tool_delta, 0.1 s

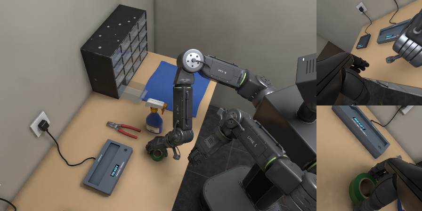R 4 1058 532, 0 100 0, -98 0 21, 66, tips 12 2 106, 18 80 106, 3 80 106, -10 82 103, -23 81 89. L 166 851 429, 0 100 0, 92 0 39, 81, tips 13 10 103, 18 -89 104, 3 -89 105, -11 -90 102, -24 -88 86. Camera 1977, 0 79 61, 100 -1 0

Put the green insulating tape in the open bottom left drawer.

R500500501500500500496t500500500i500499500m500500499r500500500l500502499 L500500500500500500500
